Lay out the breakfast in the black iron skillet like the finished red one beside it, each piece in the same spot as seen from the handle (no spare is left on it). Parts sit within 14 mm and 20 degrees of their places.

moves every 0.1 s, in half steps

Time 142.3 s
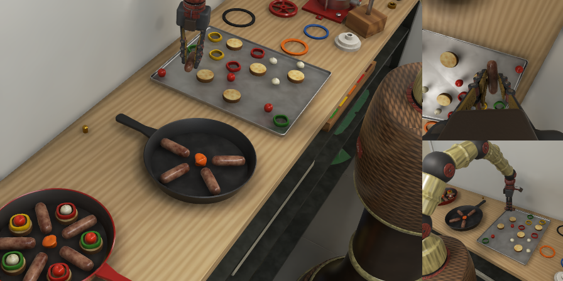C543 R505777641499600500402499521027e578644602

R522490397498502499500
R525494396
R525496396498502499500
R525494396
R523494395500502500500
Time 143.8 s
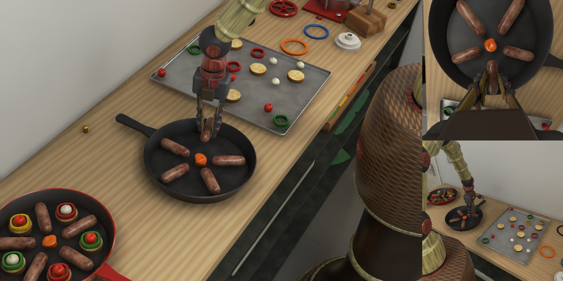C543 R518782572500600501403500525027e580628565

hold
hold
R503496502
hold
hold
hold
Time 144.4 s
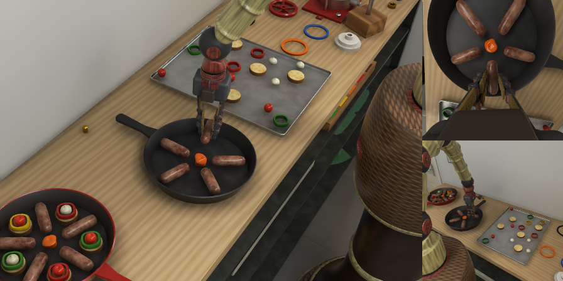C543 R518783572500600500403500524027e580628564

R501498503
R501498505
hold
hold
hold
R503502499
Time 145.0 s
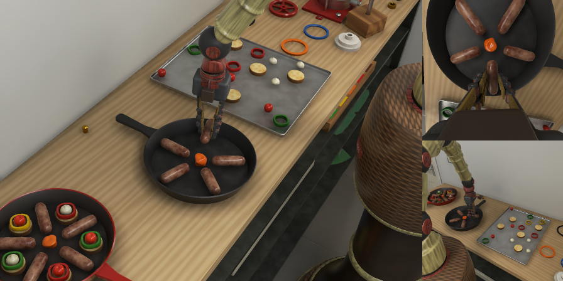C543 R518783573500600500403500524027e579629565

R503508499
R503520499
R503526499
R503528499
R502524501
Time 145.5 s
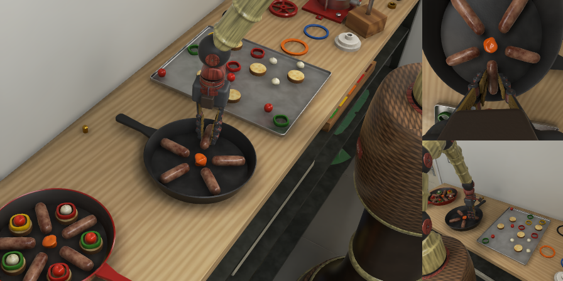C543 R518789572500600500403500525027e577633565

R503518502
R502510501499500502510
hold
hold
hold
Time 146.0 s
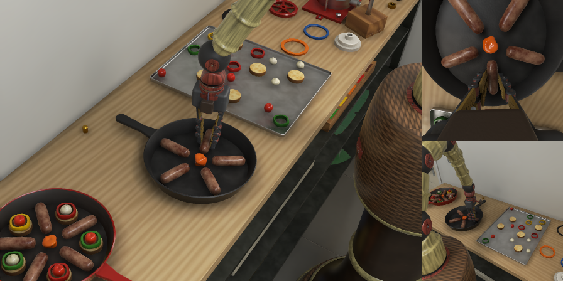C543 R518793572500600500403500524027e576635565

hold
R502498501
R502496501
R503488502
R503476502500500500530
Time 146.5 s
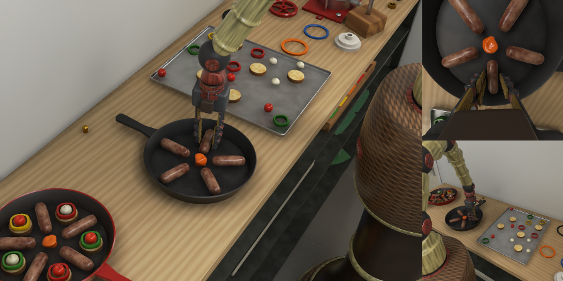C543 R518792572500600500403500524037e576635565

R503458502
R505444508
R513442538500494500500
R525452568500488500500
R531468588498484499500
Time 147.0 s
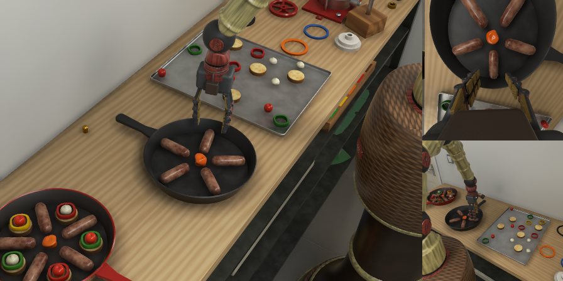C543 R521780579499600500402499520067e582626569

R532480598498484499500
R535490602500484500500
R536494600503484499500
R535500598503484499500
R534502595500484500500
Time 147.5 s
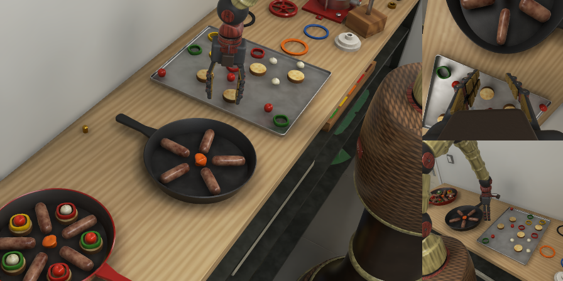C543 R530778606500600500400500505067e588624584

R531508588500484500500
R528510577503486499500
R523516560503490499500
R517520542502492501500
R512520523502494501500
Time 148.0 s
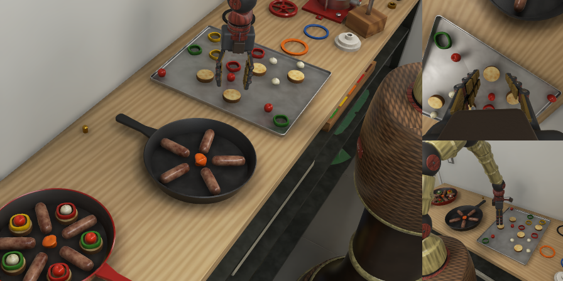C543 R536781625500600499400500494067e590628596

R506514510503496499500
hold
R502500497
hold
hold
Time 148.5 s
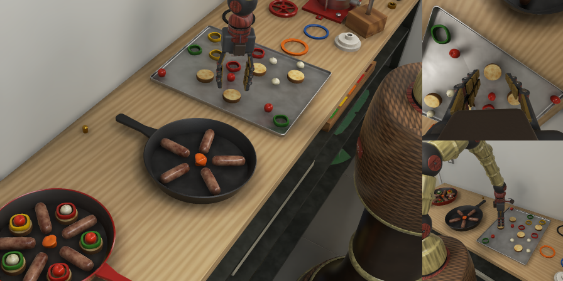C543 R537784627500600500400500492067e590629597

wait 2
R502496497
hold
R503496495
R502496497
hold
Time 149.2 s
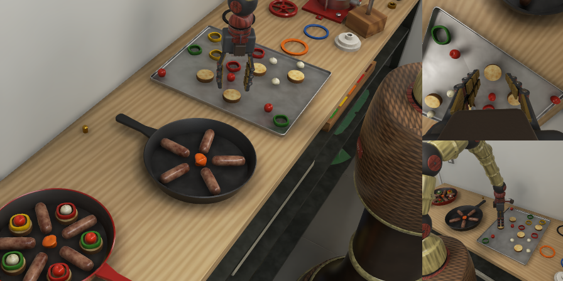C543 R537784627500600500400500492067e590629596

hold
R504506498
R502516497
R502528497
R501532498
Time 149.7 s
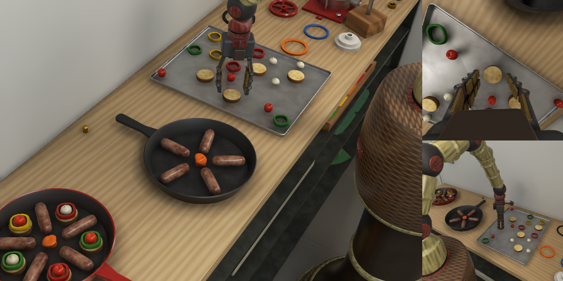C543 R537789627500600500400500492067e588632597

R503526499
R503514499499500502480
R501504498
hold
hold
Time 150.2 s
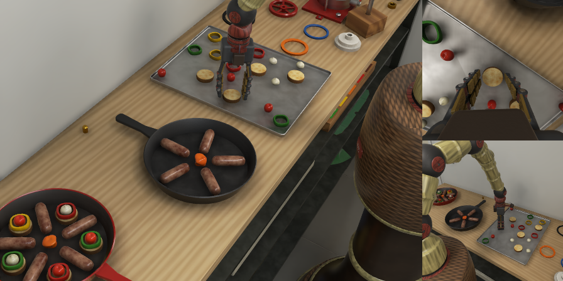C543 R537793627500600500400500492062e587636598

hold
hold
hold
hold
hold
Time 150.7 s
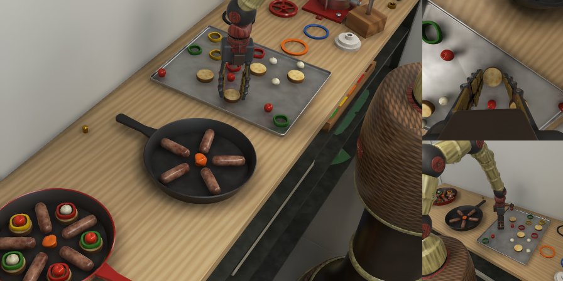C543 R537793627500600500400500492050e587635598

R503488499
R504476498
R500456496500498500500
R500442488500494500500
R497438461500486500500
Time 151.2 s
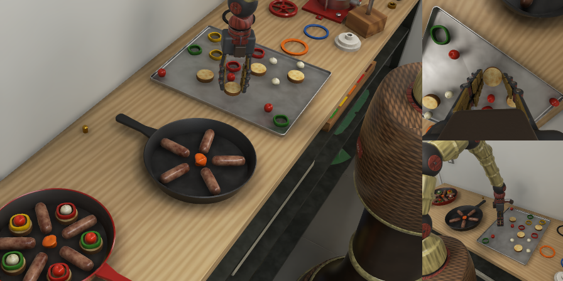C543 R537784625499600500401499489050e590630596

R496446428501476498500
R493460405501472498500
R491476397500470500500
R492488395497470501500
R492494395497470501500
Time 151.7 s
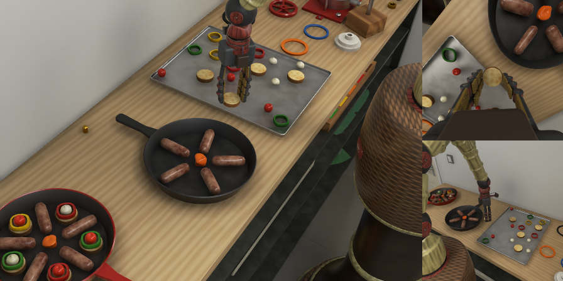C543 R534777599500600500407500463050e590621581

R493498394498470499500
R493502394498472499500
R493504403497474501500
R495508415499476502500
R496514432499480502500
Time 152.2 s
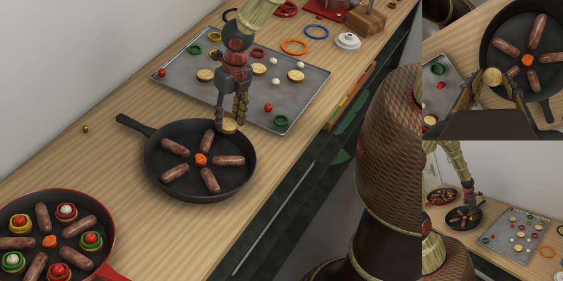C543 R532778576500600501418501443050e588620566

R496516451497484501500
R497516473497490501500
R500514488497494501500
R504508498
R503500502500498500500
